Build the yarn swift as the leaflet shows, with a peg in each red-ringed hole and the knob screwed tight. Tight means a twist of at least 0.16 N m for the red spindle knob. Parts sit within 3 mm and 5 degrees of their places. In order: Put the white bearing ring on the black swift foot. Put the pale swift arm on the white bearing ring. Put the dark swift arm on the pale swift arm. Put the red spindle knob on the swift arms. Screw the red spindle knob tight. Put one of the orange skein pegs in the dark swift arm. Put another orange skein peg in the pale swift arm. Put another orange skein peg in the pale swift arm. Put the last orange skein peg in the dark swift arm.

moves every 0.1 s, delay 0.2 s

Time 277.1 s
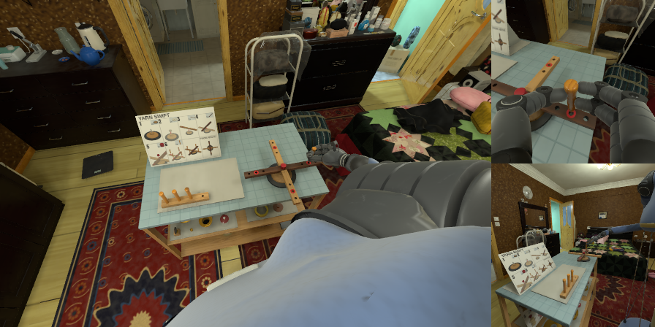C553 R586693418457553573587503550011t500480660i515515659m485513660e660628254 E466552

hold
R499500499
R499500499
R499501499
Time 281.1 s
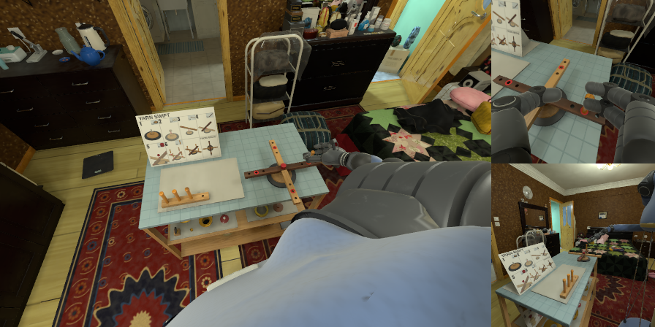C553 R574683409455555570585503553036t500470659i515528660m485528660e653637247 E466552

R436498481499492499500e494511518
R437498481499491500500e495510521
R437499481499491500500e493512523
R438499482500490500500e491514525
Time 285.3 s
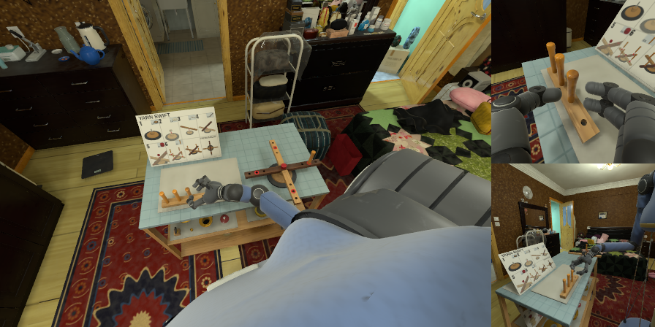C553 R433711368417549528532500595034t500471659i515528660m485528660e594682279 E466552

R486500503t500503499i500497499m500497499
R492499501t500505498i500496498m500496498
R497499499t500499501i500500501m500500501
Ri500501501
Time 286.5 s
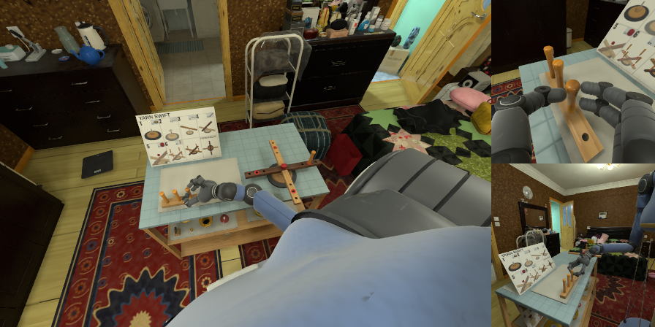C553 R428712369417549528532500595018t500479659i515519660m485519660e589684281 E466552

Rt500498500i500501500m500495500
Ri500501500m500495500
Rm500495500
Rt500501500i500499500m500500499
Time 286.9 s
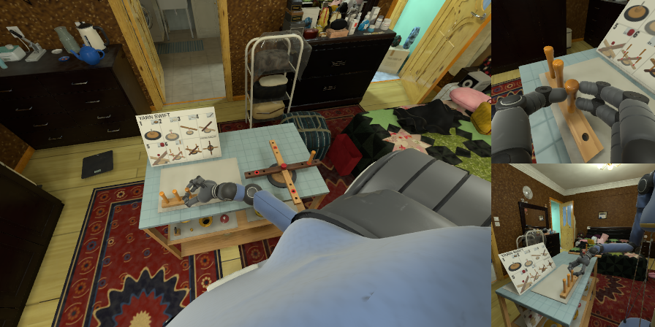C553 R428712369417549528532500595016t500477659i515518661m485513660e589684281 E466552

Rt500506497i500495498m500497498
Rt500510495i500492496m500495496
Rt500506497i500495498m500496498
Rt500506497m500494497
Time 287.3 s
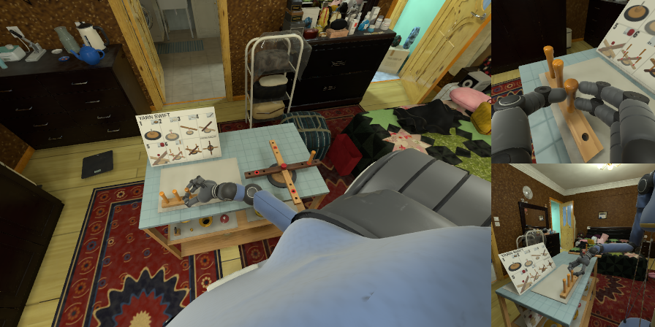C553 R428712369417549528532500595012t500480658i515516660m485513660e589684281 E466552

Rt500508497i500495498
Rt500508496i500494497m500493496
Rt500510496i500493497m500491496
hold
R500497499t500510495i500492496
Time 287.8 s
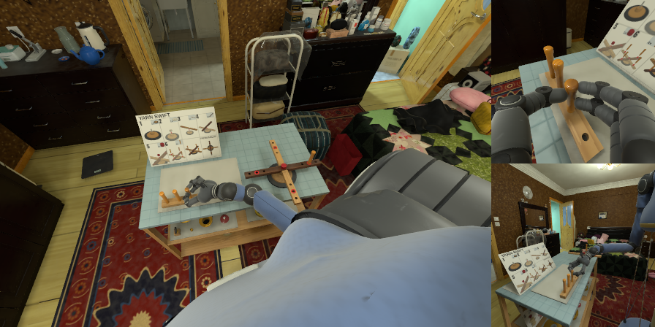C553 R428712369417549528532500595012t500480658i515516660m485513660e589684281 E466552

R500489499t500510495m500490495
R500479499
R501464500
R505454503500501500500t500511494m500489495
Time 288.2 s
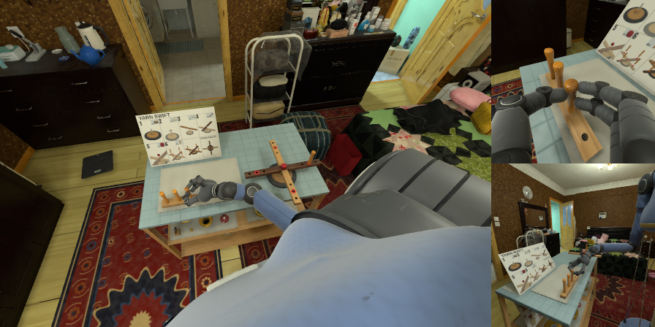C553 R428708369417549528532500595011t500480659i515516660m485513660e590684282 E466552

R518452512500502499500i500491495m500489494
R533461521500503499500t500513493i500490495m500488494
R544471530500504499500
R549482532499504499500
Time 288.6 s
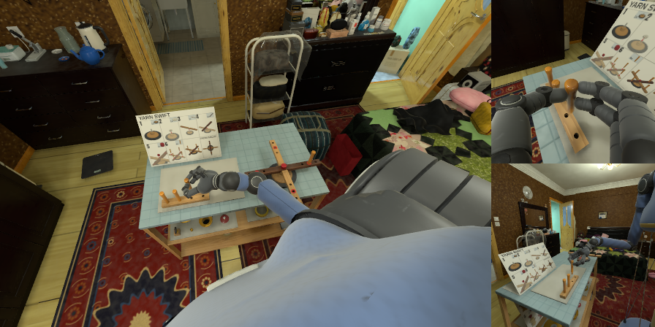C553 R436690374419549531535500594011t500480659i515515660m485513660e595681289 E466552

R550489534499505499500
R550493533499506499500
R551496533500506499500
R551498533500506499500
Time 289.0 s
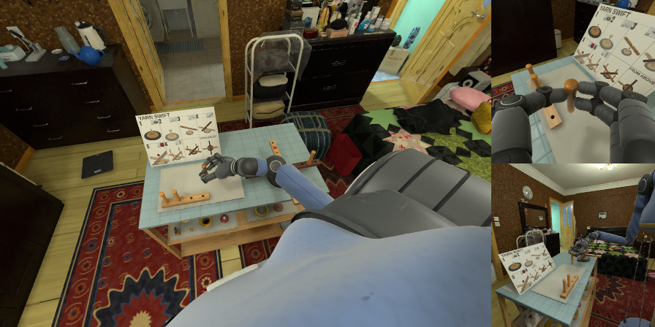C553 R456685389422551536542501591011t500480659i515515660m485513660e609673295 E466552

R551499534500507500500
R551498534500507500500
R551498533500507499500e528481500
R551498535500507499500e526481500
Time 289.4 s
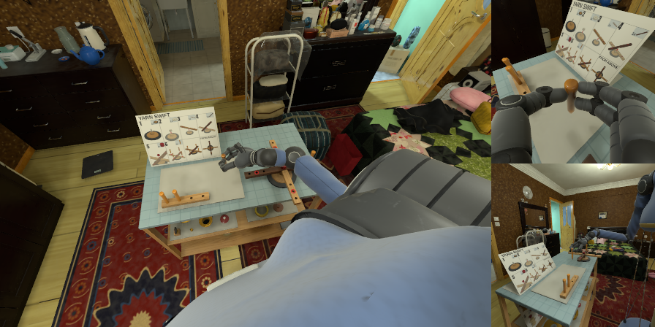C553 R477685403425551542550501587011t500480659i515515660m485513660e622665295 E466552

R551499534500507500500e522483498
R550498533500507500500e519486496
R552498534501507500500e518486497
R550498534501507500500e516487498
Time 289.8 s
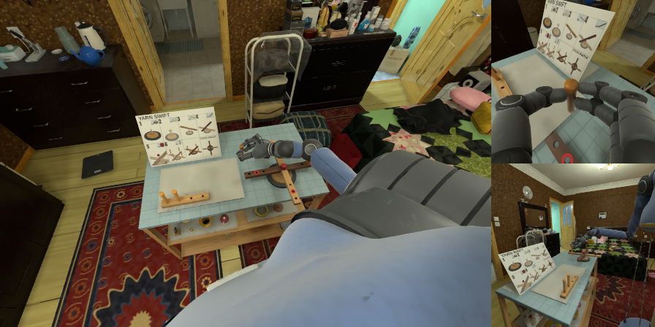C553 R499685418430552549558502582011t500480659i515515660m485513660e631658295 E466552

R551500533501506500500
R551499534501506500500
R550500533500506500500
R547502531500505500500
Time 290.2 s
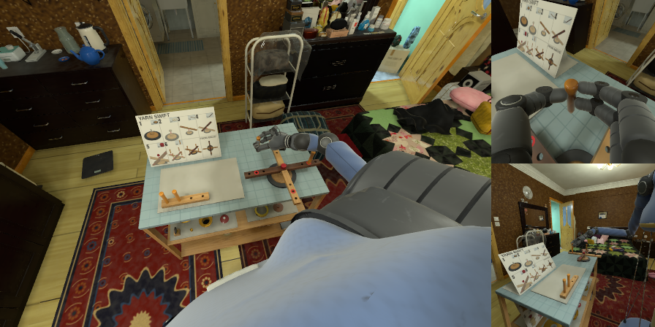C553 R521685433434551555564501577011t500480659i515515660m485513660e637653295 E466552

R542505527501504500500
R533508522501503500500e505494504
R518510512
R506511503
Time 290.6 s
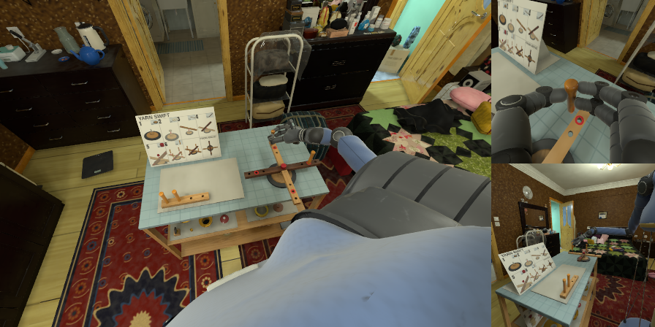C553 R538688445436550558568502573011t500480659i515515660m485513660e640649296 E466552

R500508498
R499503498
R500501499
hold
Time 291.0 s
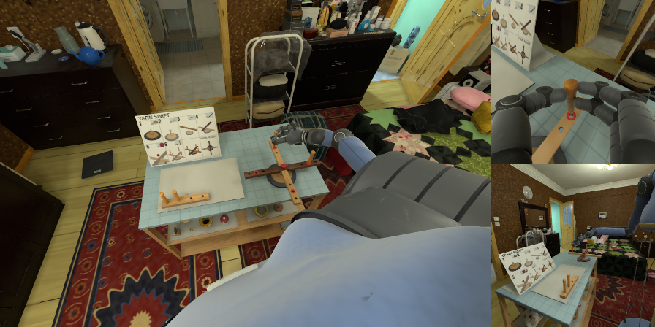C553 R540692447437550559569501573011t500480659i515515660m485513660e640650296 E466552

hold
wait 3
Ri500491496m500488493
hold
hold
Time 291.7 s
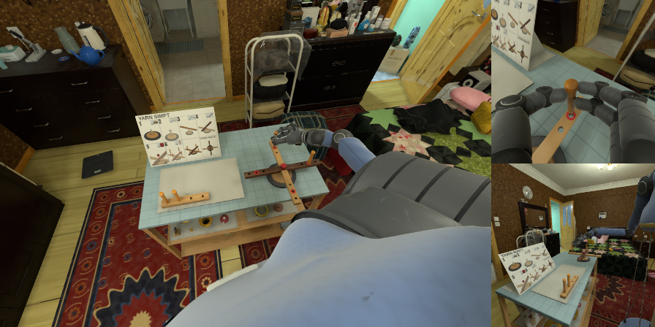C553 R540692447437551559569501573011t500480659i515515660m485513660e639650296 E466552

R500499498
R502501498499500500500
R503502497
R503502498499500500500
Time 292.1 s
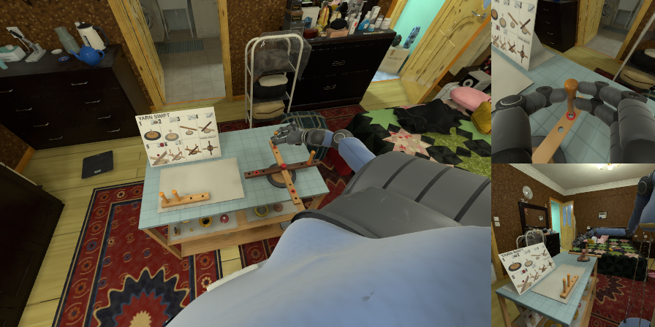C553 R540692446437551559569501573011t500480659i515515660m485513660e639650296 E466552

R501503498
R500502499
R499501498
R500500498
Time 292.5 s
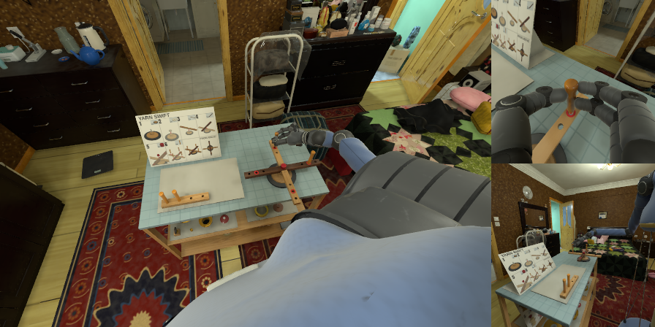C553 R541694446437551558569502573011t500480659i515515660m485513660e639650296 E466552

hold
R500499499
R499500499
hold
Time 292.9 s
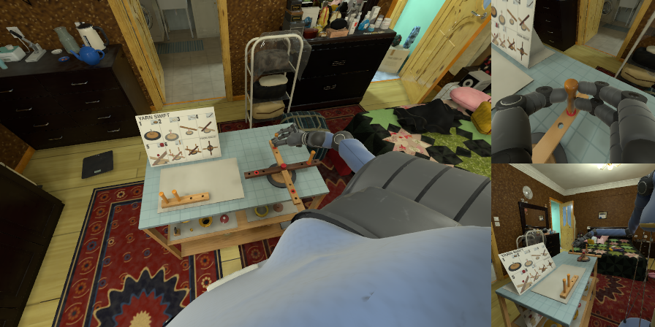C553 R541695446437551558569502573011t500480659i515515660m485513660e639650296 E466552

R500500499
R500501499
R500503499
R500504499
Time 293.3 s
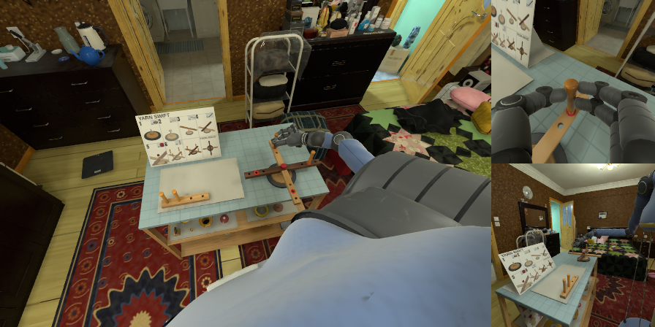C553 R541696446437551558569502573011t500480659i515515660m485513660e639651296 E466552

R500504499
R500504498
R500504498
R500504498
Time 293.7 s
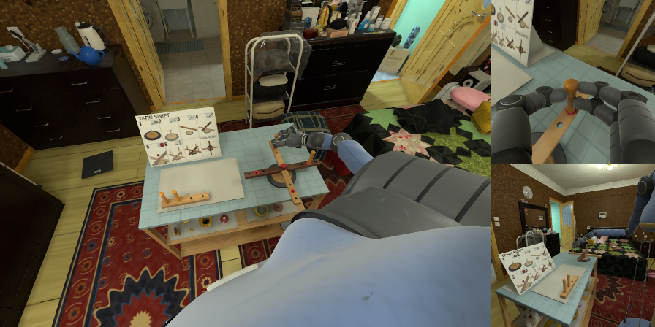C553 R541698446437551558569502573011t500480659i515515660m485513660e638652295 E466552

R499502499
R499500499
hold
hold
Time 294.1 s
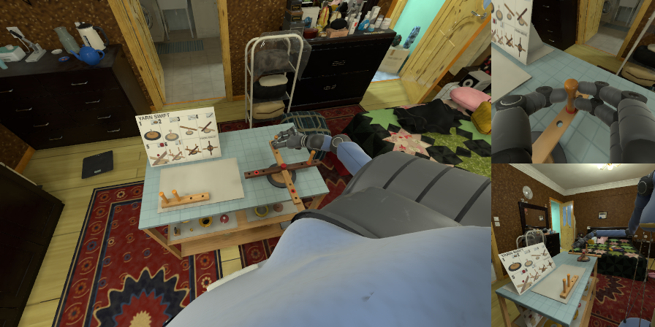C553 R541700446437551558569502573011t500480659i515515660m485513660e638652295 E466552

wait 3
Rt500511494i500493497m500490494
Rt500504498i500497499m500496498
Rt500499500i500501500m500501500
Rt500498500i500502500m500502500
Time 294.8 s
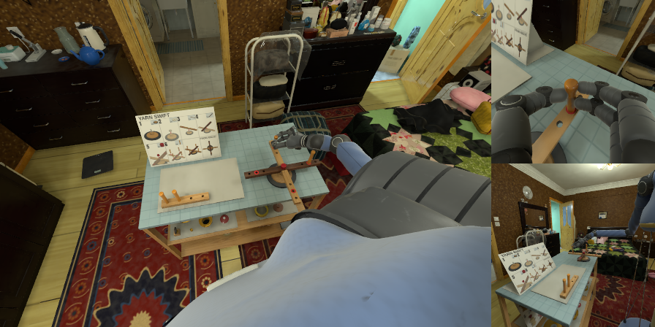C553 R541700446437551558569502572011t500480659i515515660m485513660e638652295 E466552

Rt500496500i500503500m500504500
Rt500496500i500504499m500505500
Rt500492500i500508500m500511500
Rt500496500m500509500
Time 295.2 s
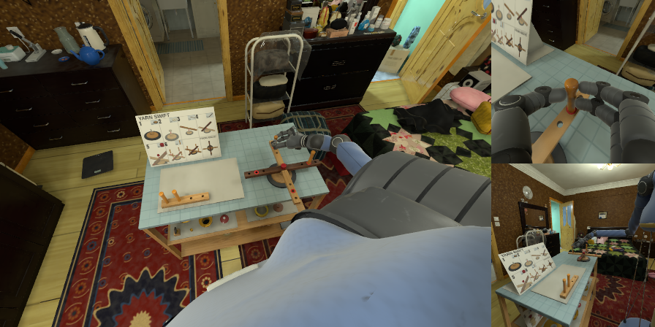C553 R541700446437551558569502572017t500477659i515518661m485515660e638652295 E466552

Rt500498500
Rt500501500
hold
hold
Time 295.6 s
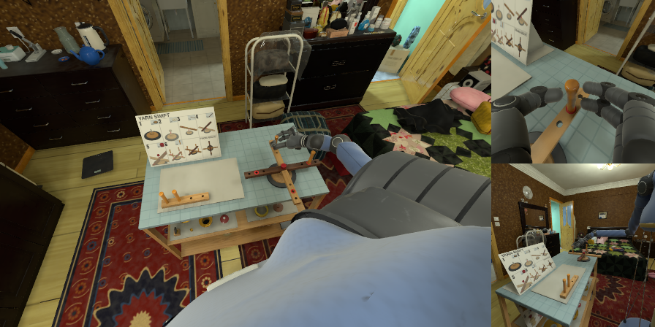C553 R541700446437551558569502572030t500472659i515525661m485524660e638652295 E466552

hold
hold
hold
R502488496t500497500i500503500m500504500
R504476493
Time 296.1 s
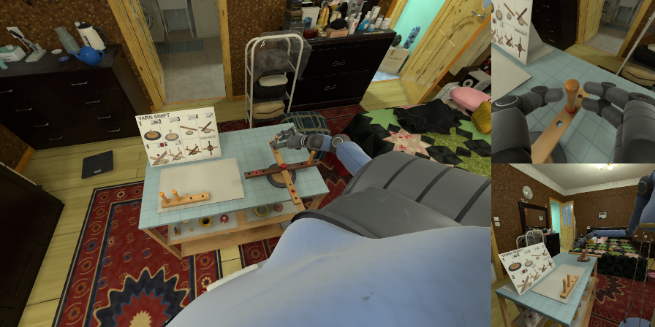C553 R541700446437551558569502572029t500473659i515525661m485525660e638652295 E466552

R504463488
R499458482500499500500e517485495
R480467474500498500500e510492495
R459481467500497500500e499503494
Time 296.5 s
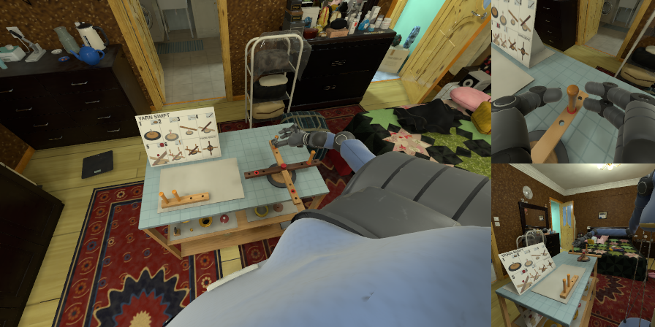C553 R542690443437551558569502572035t500471659i515528661m485528660e643648293 E466552

R447493464500496500500
R444496464500495500500
R445497464500495499500
R445498464500495499500
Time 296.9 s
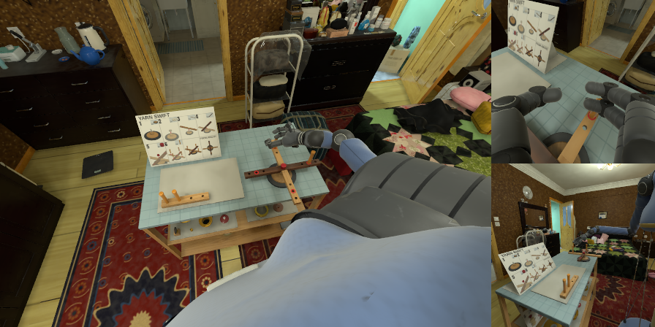C553 R526683430435552555566502575035t500471659i515528661m485529660e640651291 E466552

R445498463500494500500
R445498464500493500500e484513504
R446498464500493500500e483513505
R447499465500494500500e481514505
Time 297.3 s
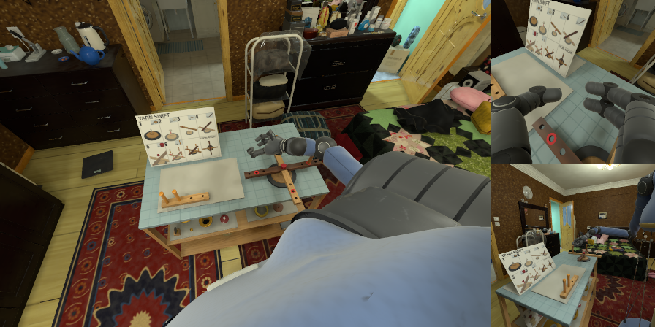C553 R500682413431553550559502581035t500470659i515528661m485529660e633658291 E466552

R446499464500493500500
R445499464500493500500
R446498465501493501500
R446499465500493501500
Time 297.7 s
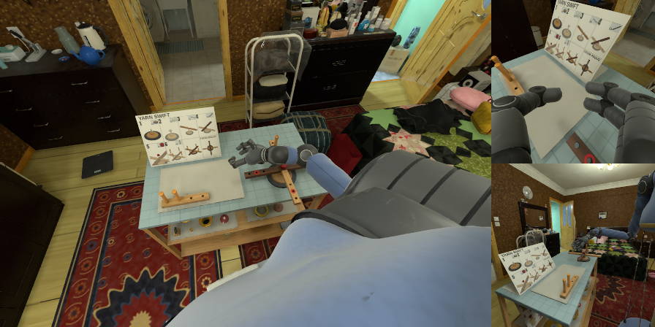C553 R480682400428553544553501585035t500470659i515528661m485529660e623665293 E466552

R446499464500493501500
R445499464501494501500
R446501464501494501500
R446505464501494501500
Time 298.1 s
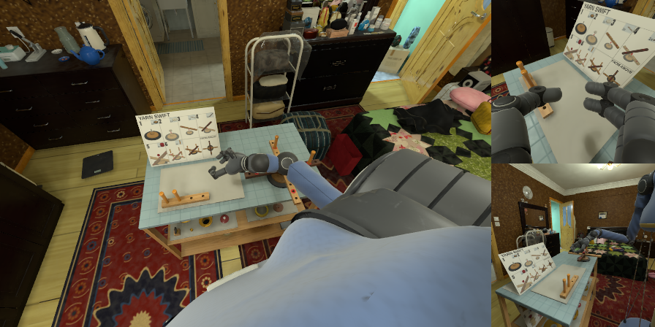C553 R458683386423552538545501589035t500470659i515528661m485529660e609674292 E466552

R447511466501494501500
R449519467500495501500
R456530471500496500500
R464539476501496501500
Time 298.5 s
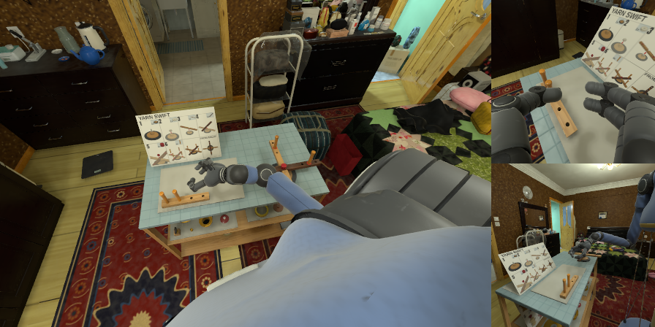C553 R436686372420551532538500593035t500470659i515528661m485529660e593682287 E466552

R477542484501497501500
R487540492500498501500
R493530498
R495519501
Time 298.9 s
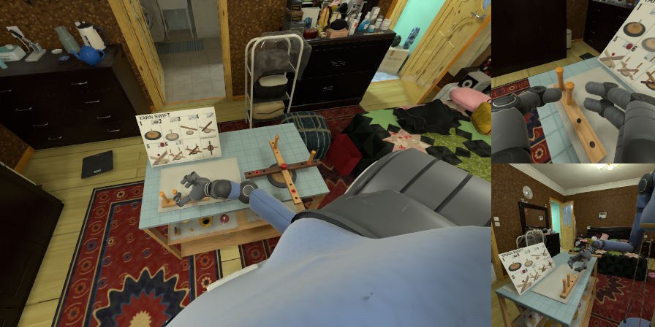C553 R422704363418550528533500595035t500470659i515528661m485529660e585686279 E466552

R496509501
R497504500
hold
hold
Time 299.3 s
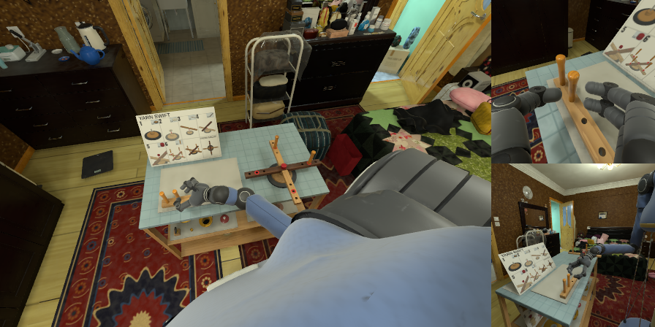C553 R420710364418550528532501595035t500470659i515528661m485529660e583686278 E466552

hold
R499499499
hold
hold
R500499498
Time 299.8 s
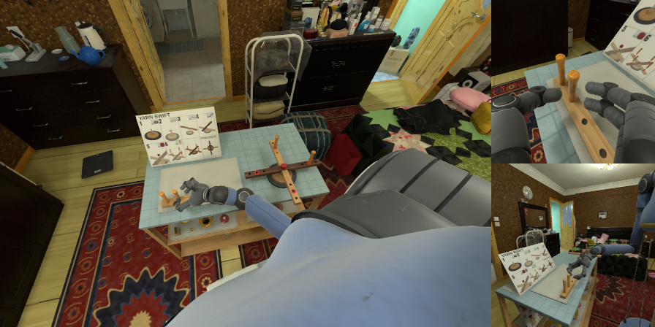C553 R420710364418550528533500595035t500470659i515528661m485529660e582687278 E466552

hold
R499500499t500502500i500498500m500498500
R492502502
R485503505501499499500
R483503506
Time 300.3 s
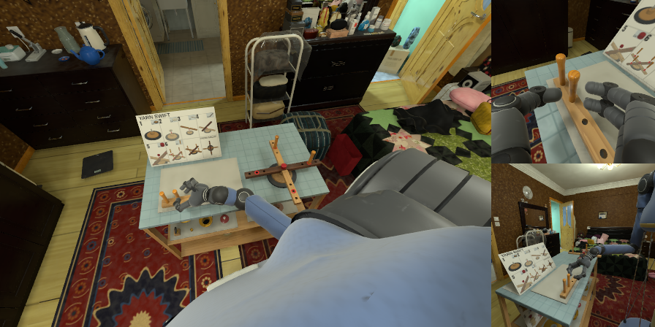C553 R419711364418550528532500595033t500472659i515527661m485528660e581687278 E466552

R486501505
R492499502
hold
hold
